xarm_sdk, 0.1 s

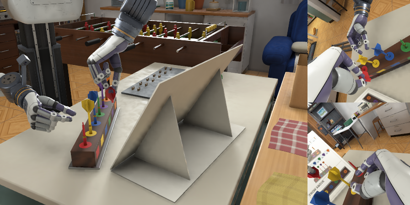R 583 -165 106, 62 73 -28, 76 -65 0, 7, tips 15 31 124, 15 63 126, 7 43 74, -10 40 66, -22 39 59. L 647 -75 178, 20 -2 -98, 51 85 9, 0, tips 16 -33 125, 18 -47 124, 6 -45 62, -10 -43 56, -22 -42 51. Base. Camera 1279 -425 448, -72 57 -40, 62 78 0
right.set_servo_cartesian([583.1, -165.4, 105.8, -179.9, -73.9, 49.4])
right.set_gripper_position(65)
right.move_thumb(15.5, 30.7, 124.3)
right.move_index(15.4, 63.0, 125.7)
right.move_middle(6.5, 43.0, 73.9)
right.move_ring(-10.2, 39.9, 65.7)
right.move_little(-21.7, 39.5, 59.4)
left.set_servo_cartesian([646.7, -75.2, 178.5, 174.7, 10.3, 147.9])
left.set_gripper_position(0)
left.move_thumb(15.9, -33.0, 124.9)
left.move_index(17.5, -47.2, 124.3)
left.move_middle(6.4, -45.5, 62.0)
left.move_ring(-10.1, -42.7, 56.0)
left.move_little(-21.9, -41.5, 51.1)
base.move(0.0, 0.0, 0.0)

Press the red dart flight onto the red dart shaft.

right.set_servo_cartesian([583.2, -165.3, 105.5, -179.8, -73.9, 49.3])
right.set_gripper_position(69)
right.move_thumb(15.5, 30.8, 124.3)
right.move_index(15.8, 62.7, 125.8)
right.move_middle(6.5, 43.1, 74.0)
right.move_ring(-10.2, 39.9, 65.5)
right.move_little(-21.5, 39.2, 59.5)
left.set_servo_cartesian([647.5, -74.6, 177.5, 174.6, 10.6, 147.7])
left.set_gripper_position(3)
left.move_thumb(21.9, -48.0, 119.9)
left.move_index(19.5, -36.2, 119.4)
left.move_middle(6.3, -45.5, 61.9)
left.move_ring(-10.2, -42.9, 55.8)
left.move_little(-21.1, -41.5, 51.6)
